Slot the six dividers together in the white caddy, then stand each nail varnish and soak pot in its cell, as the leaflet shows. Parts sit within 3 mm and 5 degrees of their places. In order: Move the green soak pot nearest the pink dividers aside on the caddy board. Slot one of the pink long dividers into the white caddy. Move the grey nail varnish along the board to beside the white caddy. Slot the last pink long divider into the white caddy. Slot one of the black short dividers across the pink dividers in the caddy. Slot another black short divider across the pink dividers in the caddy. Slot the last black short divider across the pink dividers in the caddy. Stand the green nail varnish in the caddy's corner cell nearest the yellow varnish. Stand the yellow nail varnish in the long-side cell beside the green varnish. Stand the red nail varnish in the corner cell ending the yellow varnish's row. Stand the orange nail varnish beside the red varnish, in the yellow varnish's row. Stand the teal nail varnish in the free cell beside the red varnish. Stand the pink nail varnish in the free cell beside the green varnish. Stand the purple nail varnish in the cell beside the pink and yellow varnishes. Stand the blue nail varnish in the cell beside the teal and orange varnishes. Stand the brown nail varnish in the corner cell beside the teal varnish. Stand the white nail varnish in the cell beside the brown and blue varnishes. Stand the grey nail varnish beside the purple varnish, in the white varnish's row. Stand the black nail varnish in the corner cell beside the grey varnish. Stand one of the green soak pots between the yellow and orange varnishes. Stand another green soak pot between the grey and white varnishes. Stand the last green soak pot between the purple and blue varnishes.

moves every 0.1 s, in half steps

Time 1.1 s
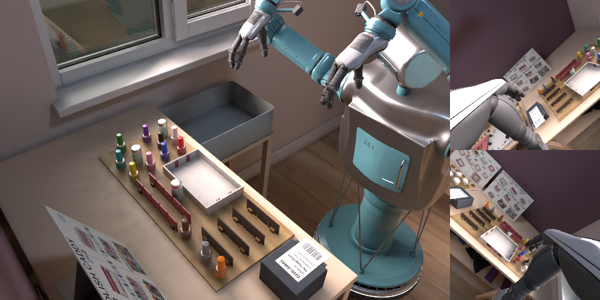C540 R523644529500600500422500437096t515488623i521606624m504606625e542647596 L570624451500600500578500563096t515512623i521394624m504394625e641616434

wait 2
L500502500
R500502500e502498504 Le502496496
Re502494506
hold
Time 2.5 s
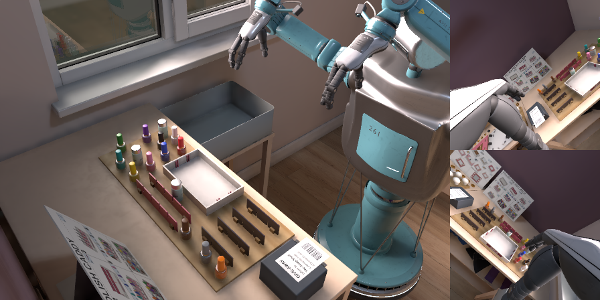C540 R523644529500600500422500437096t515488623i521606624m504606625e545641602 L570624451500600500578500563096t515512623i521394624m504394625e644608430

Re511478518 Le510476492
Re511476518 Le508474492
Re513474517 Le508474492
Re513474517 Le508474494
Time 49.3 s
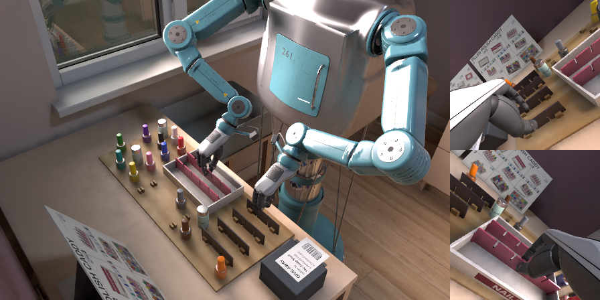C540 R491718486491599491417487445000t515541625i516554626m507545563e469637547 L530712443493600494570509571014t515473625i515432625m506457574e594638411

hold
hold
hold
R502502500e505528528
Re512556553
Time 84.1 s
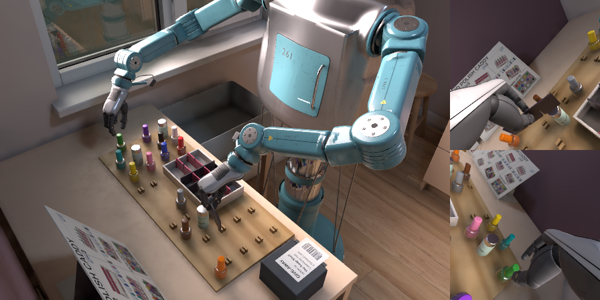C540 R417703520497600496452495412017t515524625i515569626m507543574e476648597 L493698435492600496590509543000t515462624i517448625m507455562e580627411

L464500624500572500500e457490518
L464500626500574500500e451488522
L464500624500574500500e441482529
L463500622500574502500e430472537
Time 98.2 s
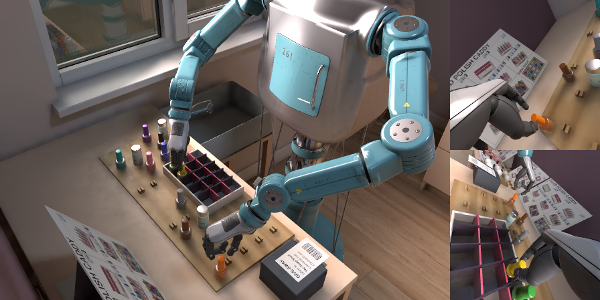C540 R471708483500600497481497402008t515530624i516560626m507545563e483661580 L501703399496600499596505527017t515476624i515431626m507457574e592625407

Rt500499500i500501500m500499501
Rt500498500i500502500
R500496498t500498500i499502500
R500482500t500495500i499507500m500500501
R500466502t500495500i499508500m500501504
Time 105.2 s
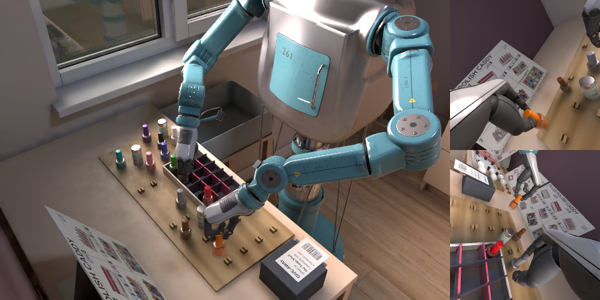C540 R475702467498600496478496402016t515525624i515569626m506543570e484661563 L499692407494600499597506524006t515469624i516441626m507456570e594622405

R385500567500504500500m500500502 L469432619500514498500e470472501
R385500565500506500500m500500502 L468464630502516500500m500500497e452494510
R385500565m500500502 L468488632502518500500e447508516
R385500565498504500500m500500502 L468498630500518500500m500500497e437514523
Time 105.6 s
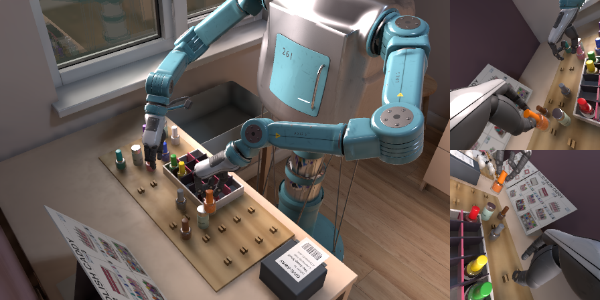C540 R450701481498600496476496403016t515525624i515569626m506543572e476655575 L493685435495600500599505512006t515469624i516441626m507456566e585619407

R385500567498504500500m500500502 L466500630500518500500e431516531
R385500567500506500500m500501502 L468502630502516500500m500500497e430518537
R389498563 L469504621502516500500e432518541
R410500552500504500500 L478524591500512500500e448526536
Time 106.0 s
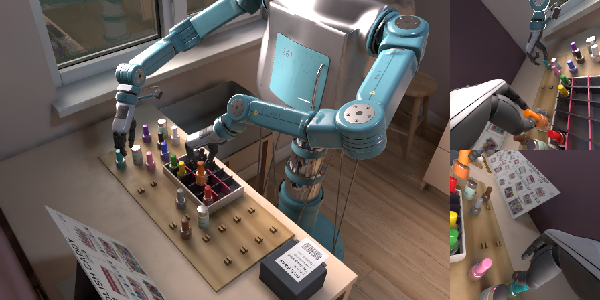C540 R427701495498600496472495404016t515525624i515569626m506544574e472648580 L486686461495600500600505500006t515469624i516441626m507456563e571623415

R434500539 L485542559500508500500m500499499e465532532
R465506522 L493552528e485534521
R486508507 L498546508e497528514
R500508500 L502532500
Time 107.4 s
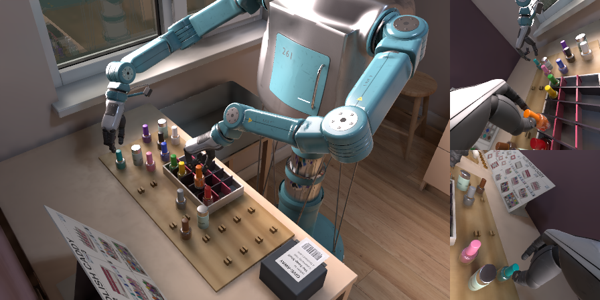C540 R420703499498600496472495404016t515525624i515569626m506544574e471647580 L485696466495600501600505498006t515469624i516441626m507455563e567630420

L498538498502500504500
L500552500
L500552500
L500538500
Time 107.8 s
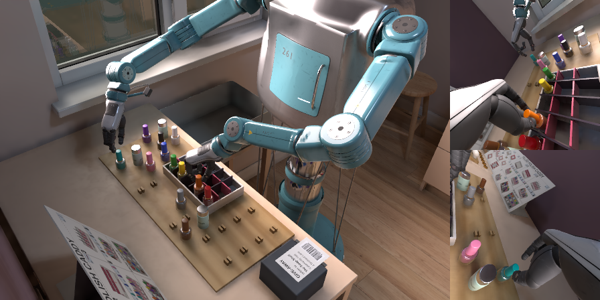C540 R420703499498600496471495404016t515525624i515569626m506544574e471647580 L485707466494600502600506498006t515469624i516441626m507455563e568636422

L500522500
hold
hold
hold
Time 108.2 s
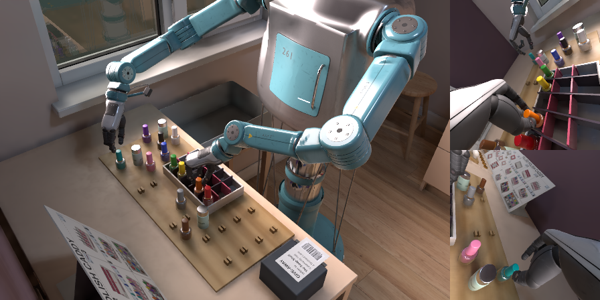C540 R420703499498600496472495404016t515525624i515569626m506544574e471647580 L485709466493600502600507498006t515469624i516441626m507455563e568638423

R498518498t500505500i501493500 Lt501496499i501504499
R498536498 L500498500t500499500i500501500
R500536498t500505500i501493500 Lt500501500i500499500
R500524500t500504500i500493500 L500498498t500502500i500498500
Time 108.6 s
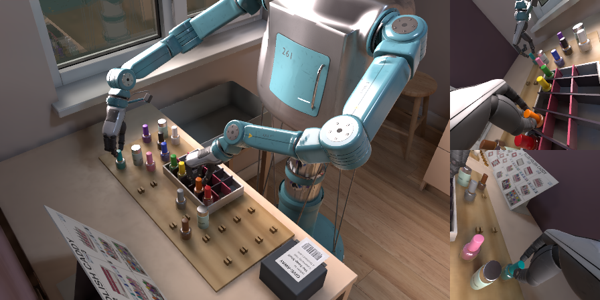C540 R420709499498600496471495404008t515530624i516562626m506544574e472649578 L485708466493600502600507498009t515471625i516439626m507455563e568638423

R500512500t500504500i500493500 Lt500502500i500498500
R500504500t500499500i500497499 L500496500t500503500i499497500
Rt500504499i501494498m500500499 L500478500t500506500i499492500m500501504
R500500502t501509497i502491496m500500497 L500460496t500504500i500493499e497472486
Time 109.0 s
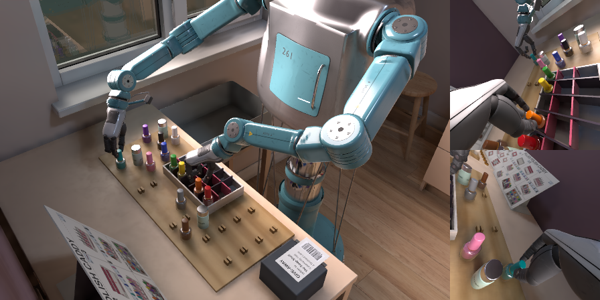C540 R420709499498600496472495404007t515530625i516559626m506544574e472649577 L485705466493600502600507498015t515475625i515434626m507456565e568637422

R500484500i501492497 L497450478t500502500m499501508e501460478
R504460498t501510498i501492498m500500497 L496452452i500499500e509456472
R522424489t500508498m500500497 L492470416m499500506e519458469
R545400480t500509498m500500497 L489488386500500498500m500500502
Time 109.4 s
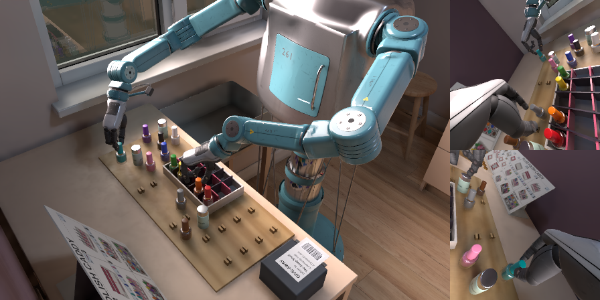C540 R423698498498600496471495404006t515531624i516559626m506544570e471647580 L483698453494600501600506498017t515476625i515431626m506457572e570628417

R577404469500498498500 L488498370498500498500m500500502
R600426457500496498500t501508498m500500497 L488500372m500500502
R612458453500494498500 L489500392
R614484451 L492498420
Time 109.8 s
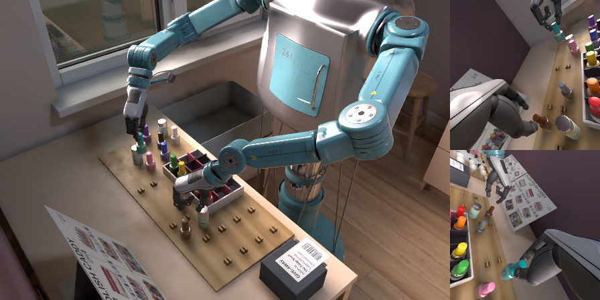C540 R444685489498600496474495404006t515531624i516559626m507544567e470645583 L481697428494600501600506498017t515476625i515431626m506457574e572622413

R616498451500496500500m500500497 L496504456
R616500451500496500500 L497506484
R616500451500496498500
R616500451500494498500m500501498 L500504500
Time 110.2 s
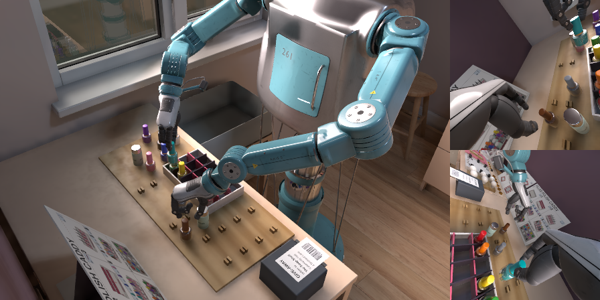C540 R468685478499600496477495403006t515531624i516559626m507544564e474652576 L480698425494600501600506498017t515476625i515431626m506457574e572622413

R616500451
R614500453500496500500
R610500455500496500500
R600504457500496500500
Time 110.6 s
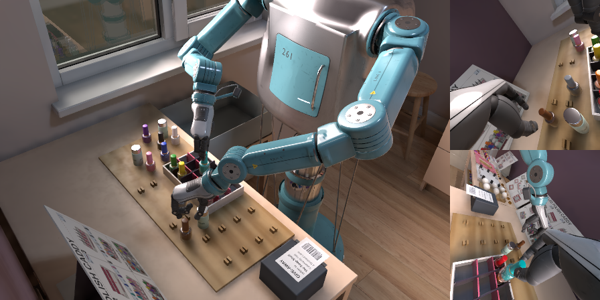C540 R492685468499600496480495402006t515531624i516559626m507545563e480658563 L480698425494600501600506498017t515476625i515431626m506457574e572622413

R573526469
R543548482
R520554493500498498500
R506544498
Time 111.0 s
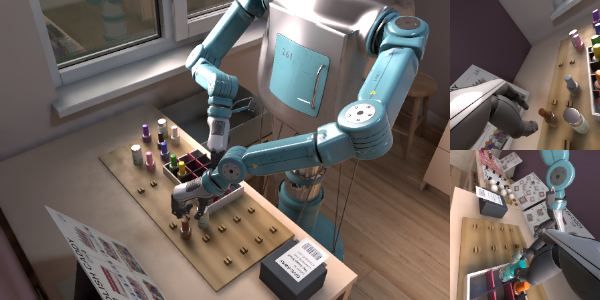C540 R500694464499600496481496402006t515531624i516559626m507545563e486663559 L480698425494600500600506498017t515476625i515431626m506457574e572622413

R500526500
hold
hold
hold
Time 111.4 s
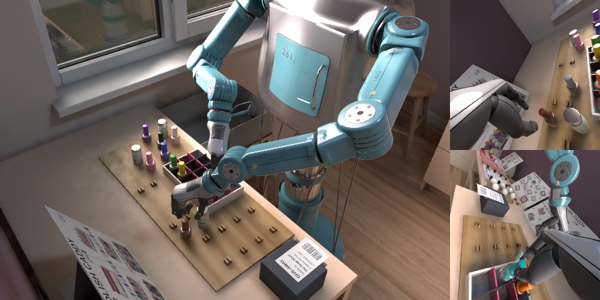C540 R500697464499600496481496402006t515531624i516559626m507545563e487664560 L480698425494600501600506498017t515476625i515431626m506457574e572622413

R500518498500500502500e500500502
R500536498498500502500e506504506
R500548498498500502500
R502550500
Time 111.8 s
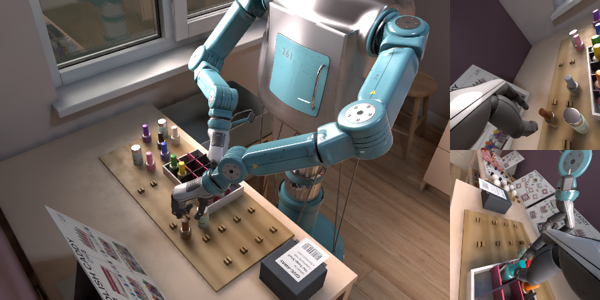C540 R500704464498600495481495402006t515531624i516559626m507545563e488665561 L480698425494600501600506498017t515476625i515431626m506457574e572622413

R502538500
R500522500
hold
hold
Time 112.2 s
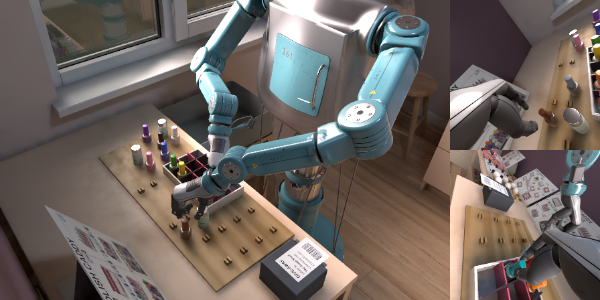C540 R500708464498600495481494402006t515531624i516559626m507545563e490666561 L480698425494600500600506498017t515476625i515431626m506457574e572622413

Rt501506499i501493498 L491502514500500498500
R500500500t500502499i500498499 L481506525
Rt500499500i500501500 L483518523
Rt500499500i500501500 L490530510
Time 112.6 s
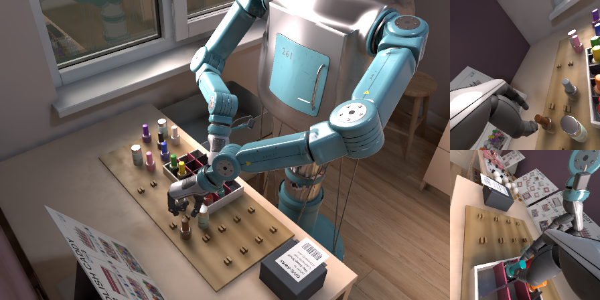C540 R500708464498600495481494402008t515530624i515560626m507545563e490666561 L478701428495600500600505498017t515476625i515431626m506457574e569623416

Rt500498500i500502500 L498524502
R500496500t500497500i500502500
R500480500t500494500i499507500m500500502
R496462500i499508500m500501504
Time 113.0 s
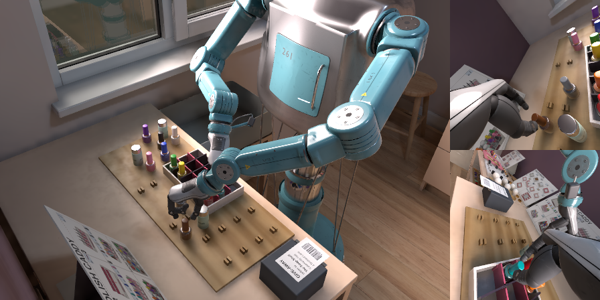C540 R500705464498600495481494402014t515525624i515565626m507545564e489666561 L478703429495600500600505498017t515476625i515431626m506457574e568625417

R482460509t500498500m500499505 L500500500
R463466520i500503499m500498507
R434482537
R408494552
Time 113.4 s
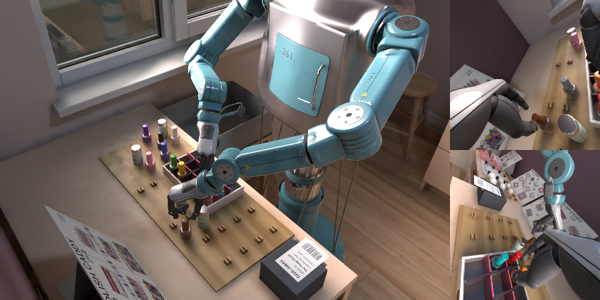C540 R490700470498600495481494402017t515525624i515569625m507543571e484662565 L478703429495600500600505498017t515476625i515431626m506457574e568625417

R395498561m500500502
R391500563m499500502
R389500563i500499500
R389500563m500500502
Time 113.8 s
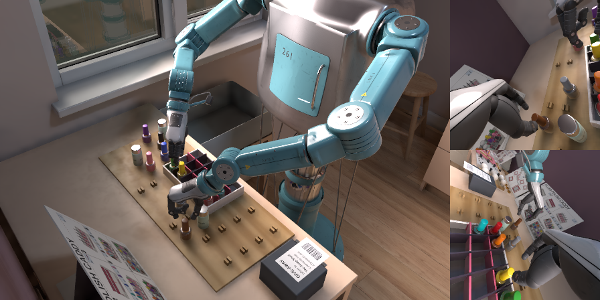C540 R467699483498600495481494402017t515525624i515569625m506543573e477655580 L478703429495600500600505498017t515476625i515431626m506457574e568625417

R389500563
R395500561502500498500
R414500550e481464527
R439504535e489476517
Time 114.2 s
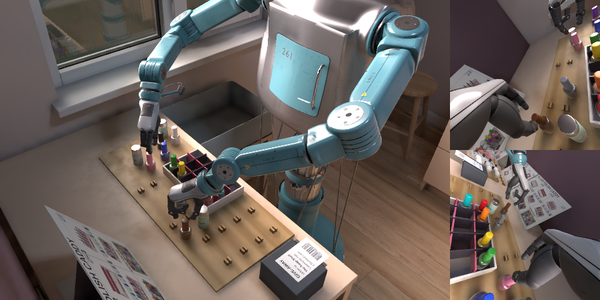C540 R447699495499600495481495402016t515525624i515569625m507543574e472646589 L477703429495600500600505498017t515476625i515431626m506457574e568625417

R469514517
R490522506
R500518500
hold
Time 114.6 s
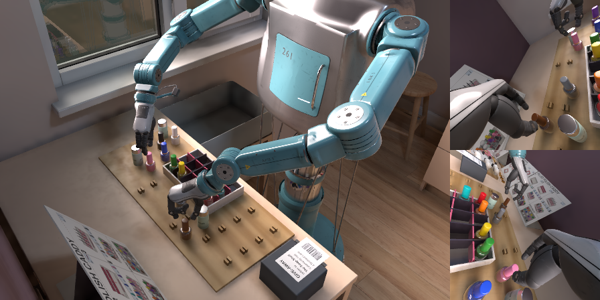C540 R444703496499600495481495402016t515525624i515569625m507543574e472646589 L478703429495600500600505498017t515476625i515431626m506457574e568625417

hold
hold
R500518500t500505500i500496500
R500536500
R500536502t500505500i500496500
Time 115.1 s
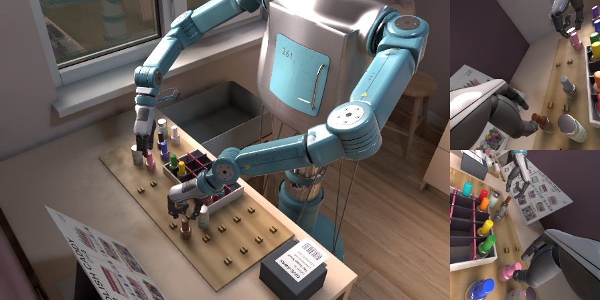C540 R444707496499600496481496402012t515528624i515566625m507543574e473647588 L478703429495600500600505498017t515476625i515431626m506457574e568625417

R500522500t500505500i500496500
R500512500t500504500i500496500
Rt500505500i500496500
Rt500500499i500495500
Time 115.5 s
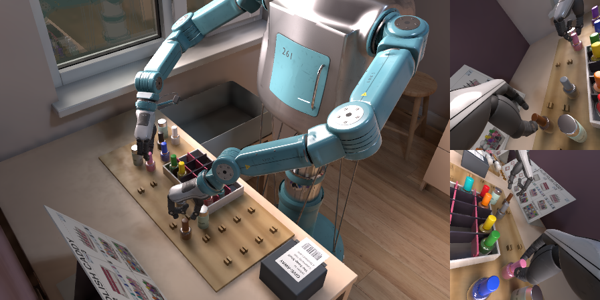C540 R444710496499600495481495402006t515532625i515563625m507543574e473648588 L478703429495600500600505498017t515476625i515431626m506457574e568625417

R500498500t500503499i500497499m500500499
R500486500t501507498i501494498m500500497
R504466500t501509498i501494498
R518436501t501509498m500500497
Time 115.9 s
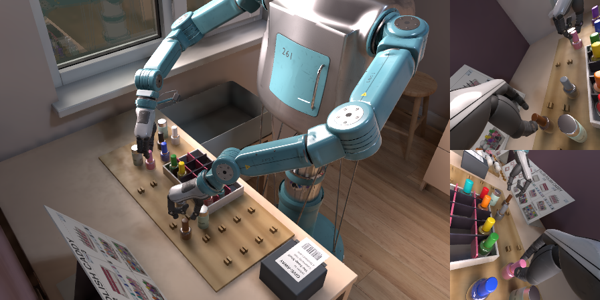C540 R445706496499600496481495402005t515532624i515561625m507543572e473647589 L477703429495600500600505498017t515476625i515431626m506457574e568625417

R538412502i501493498m500500497
R568402505m500500497
R592412508m500500497
R601444509
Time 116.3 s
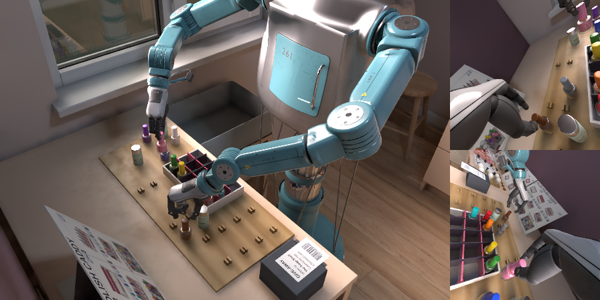C540 R458688497498600495481495402005t515533624i515561625m507544569e472642595 L477703429495600501600505498017t515476625i515431626m506457574e568625417

R592480508502500500500m500500497
R564524505
R538554502m500500497
R516558501
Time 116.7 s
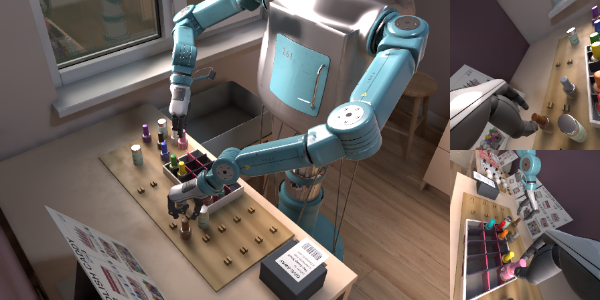C540 R472690499498600496481496402005t515533624i515561625m507544566e474646597 L478703429495600500600505498017t515476625i515431626m506457574e568625417

R504544502m500501497
R500524500
R500508500
hold
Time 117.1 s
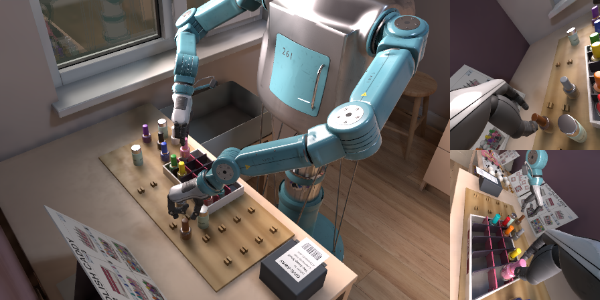C540 R473696499498600496481496402005t515533624i515561625m507545563e476648597 L477703429495600500600505498017t515476625i515431626m506457574e568625417

hold
R500516500498500500500
R498536502
R500550502
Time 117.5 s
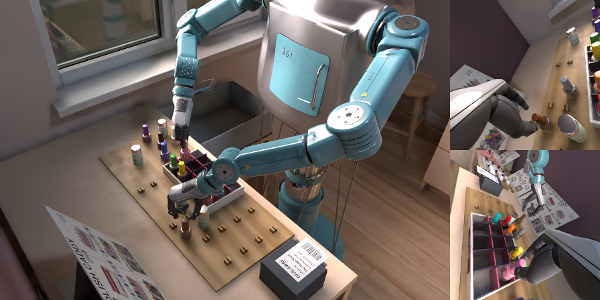C540 R473700499498600496481495402005t515533624i515561625m507545563e477649597 L477703429495600500600505498017t515476625i515431626m506457574e568625417

R500550500
R502538500
R500522500
hold
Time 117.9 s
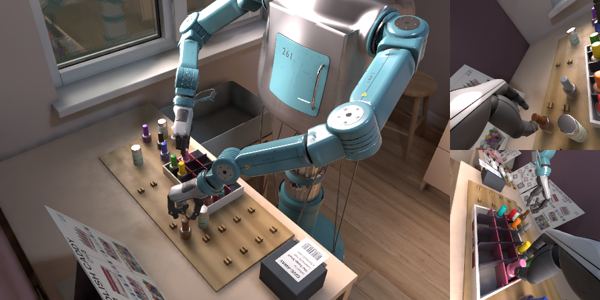C540 R473708499498600495481495402005t515533624i515561625m507545563e479652597 L477703429495600500600505498017t515476625i515431626m506457574e568625417

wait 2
Rt500504499i500496499
R500500500t499500500i500499500
R500498500t500499500i500501500
Rt500498500i500502500
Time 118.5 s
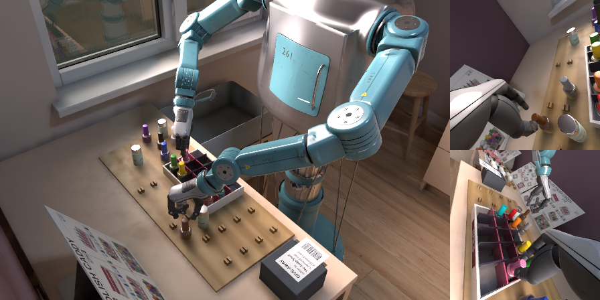C540 R473708499498600495481495402007t514532625i515562626m507545563e479652597 L478703429495600500600505498017t515476625i515431626m506457574e568625417

Rt501498500i500502500
R500496500t501497500i500503500
R500482500t500494500i500505500m500499504
R498468502t500495500
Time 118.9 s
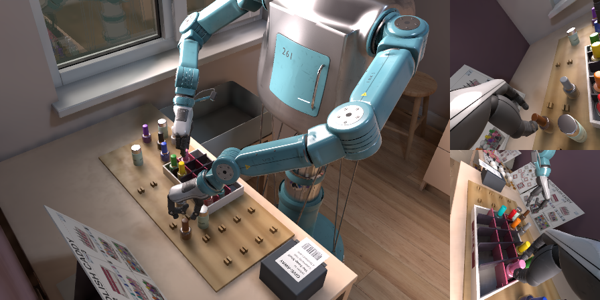C540 R473706499498600495481495402012t515528625i515566626m507544564e479651597 L477703429495600500600505498017t515476625i515431626m506457574e568625417

R486468511500504500500m500500506
R471478525500508500500m499500506e489470525
R446488548500512500500m499500506
R425496569500518500500m500500505
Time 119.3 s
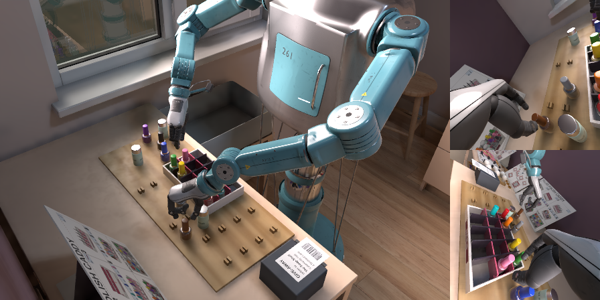C540 R469702503498600495477495403016t515525624i515569626m506544570e477645602 L478703428495600500600505498017t515476625i515431626m506457574e568625417

R414500582500520500500m500500502
R410500584500522500500m500500502
R408500584500522500500
R412500580500520500500
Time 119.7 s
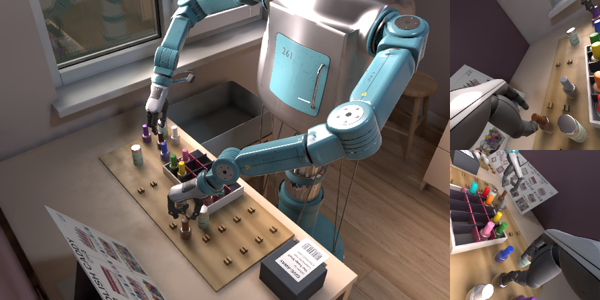C540 R451701520498600496463495407016t515525625i515569626m506543574e477634613 L478703429495600500600505498017t515476625i515431626m506457574e568625417

R429500565500516500500
R450502546500512500500
R473506523
R490510508
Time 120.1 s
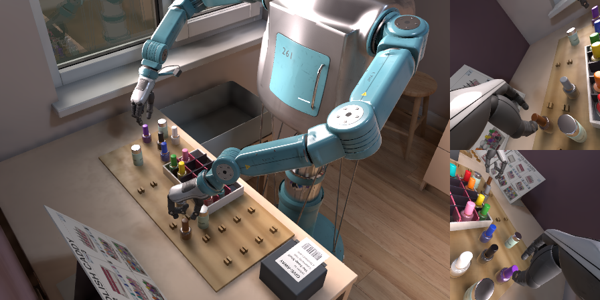C540 R437702532497600496453495412016t515525625i515569626m506543574e478629617 L478703429495600500600505498017t515476625i515431626m506457574e568625417

R500510500500502500500
hold
hold
hold
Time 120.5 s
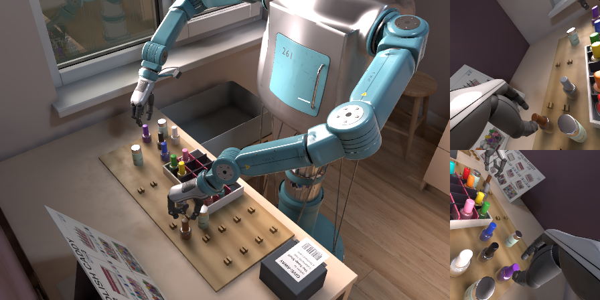C540 R437703533497600496452495412016t515525625i515569626m506543574e478630617 L478703429495600500600505498017t515476625i515431626m506457574e568625417

R500518500t500506500i500494500
R500534500
R500534500i500494500
R500524500t500505500i500494500
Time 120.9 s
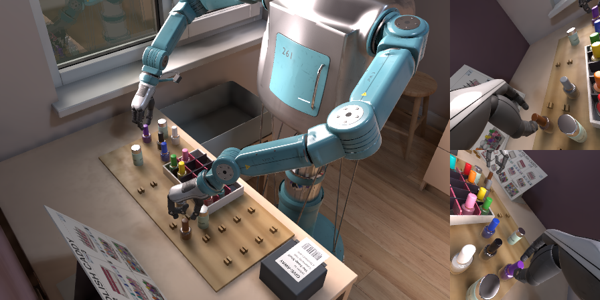C540 R437708533497600496452495412008t515530625i515563626m506543574e478633615 L477703429495600500600505498017t515476625i515431626m506457574e568625417

R500512500t500505500i500494500
R500504500t500500499i500497500
Rt500504498i501495498m500500499
R500498500t501508497i502491496m500500497
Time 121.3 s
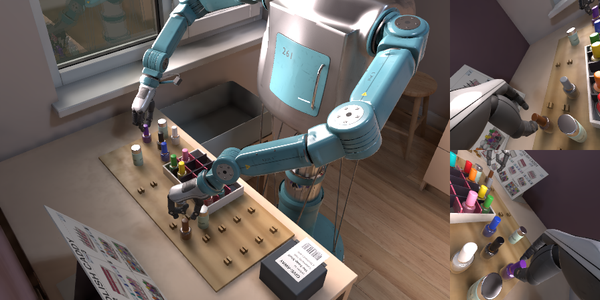C540 R437709532497600496452495412006t515531624i515561626m506544574e478634615 L478703429495600500600505498017t515476625i515431626m506457574e568625417

R500482500i501492497
R502456498m500500497
R508420492500498500500m500500497
R519396481500496500500m500500497
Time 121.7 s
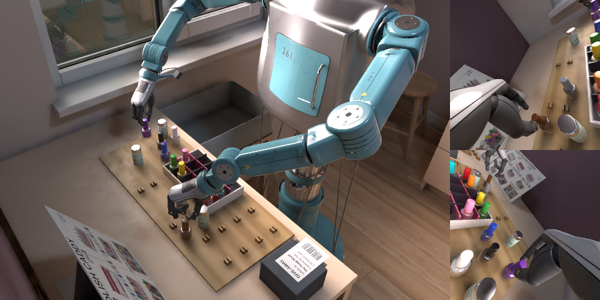C540 R437701532497600496453495412005t515532624i516560625m506544571e478629617 L477703429495600500600505498017t515476625i515431626m506457574e568625417

R544404456500492500500
R571430433502486498500m500500497
R586462416502482498500
R592486410500482500500
